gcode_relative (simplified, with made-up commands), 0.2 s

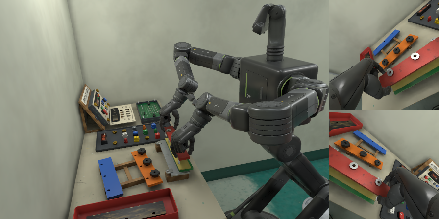R 423 -145 112, 0 0 -100, 100 -2 0, 24, tips 15 20 124, 15 73 125, 6 45 63, -10 42 56, -22 41 51. L 429 85 112, -1 0 -100, -100 2 1, 25, tips 15 -19 124, 15 -73 126, 6 -45 62, -10 -42 56, -22 -41 51. Base. Camera 653 870 637, -19 -90 -38, -97 23 -7

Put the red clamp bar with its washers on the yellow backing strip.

T1 G91 G1 X0.9 Y-0.2 Z-9.9 A0.0 B0.0 C0.0 S9.0
T2 G91 G1 X0.9 Y-0.1 Z-9.9 A0.0 B0.0 C0.0 S9.7
